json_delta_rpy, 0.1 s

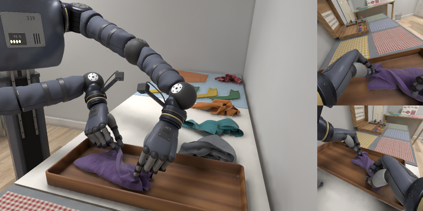R 544 100 56, 46 32 -83, 62 -79 3, 5, tips 16 33 124, 15 61 126, 6 44 74, -10 40 66, -22 39 59. L 676 71 55, -27 -33 -91, -67 74 -7, 0, tips 15 -40 126, 17 -52 126, 6 -45 63, -10 -43 56, -22 -42 51. Base. Camera 1056 -220 401, -69 64 -34, 67 74 4

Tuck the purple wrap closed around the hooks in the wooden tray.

{"right": {"position": {"x": -1.5, "y": -0.1, "z": 7.7}}}
